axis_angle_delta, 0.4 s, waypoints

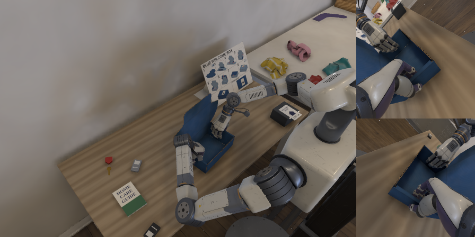R 510 -108 45, 1 -10 -100, -12 99 -10, 17, tips 16 29 124, 21 60 126, 4 61 125, -12 60 121, -27 57 109. L 486 121 37, 2 11 -99, 3 99 11, 3, tips 18 -33 124, 25 -52 125, 4 -50 123, -12 -48 121, -28 -51 109. Base. Camera -38 720 1169, 52 -47 -72, -66 -75 1

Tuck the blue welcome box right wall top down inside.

right position: 0.2 -0.5 0.1; rotation: 0.99 0.13 0.02 8.6; gripper: 0.0; thumb: 0.3 3.3 -1.3; index: -0.1 -2.0 -0.8; middle: 0.0 -1.0 -0.4; ring: 0.0 -0.3 -0.1; little: -0.1 0.0 0.0
left position: -0.2 0.3 -1.1; rotation: 0.47 0.83 -0.31 1.1; gripper: 0.0; thumb: 0.0 -3.2 -1.4; index: -0.5 1.5 -0.7; middle: 0.0 0.5 -0.2; ring: 0.0 0.0 0.0; little: 0.0 0.0 0.0
base: 0.0 0.0 0.0
